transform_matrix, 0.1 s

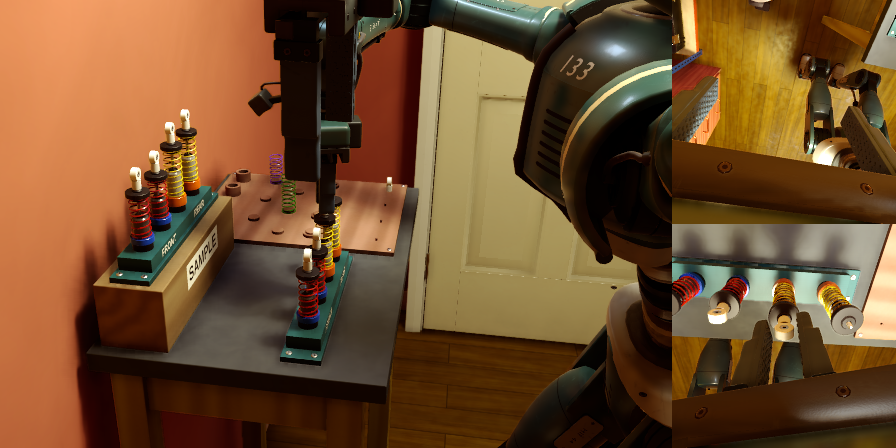R 405 -75 141, 0 -1 -100, 32 -95 1, 23. L 316 366 388, 0 0 -100, 0 -100 0, 110. Base. Camera 218 835 547, 17 -89 -43, -98 -19 1
right matrix: 0.946 0.323 0.005 0.405 0.323 -0.946 -0.008 -0.075 0.002 0.009 -1.000 0.141; gripper: 0.023
left matrix: 1.000 0.001 0.001 0.316 0.001 -1.000 0.000 0.366 0.001 0.000 -1.000 0.388; gripper: 0.110
base: 0.000 0.000 0.000

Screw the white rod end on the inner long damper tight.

right matrix: 0.709 0.705 0.002 0.405 0.705 -0.709 -0.012 -0.075 -0.007 0.010 -1.000 0.141
left matrix: 1.000 0.001 0.001 0.316 0.001 -1.000 0.001 0.366 0.001 -0.001 -1.000 0.388
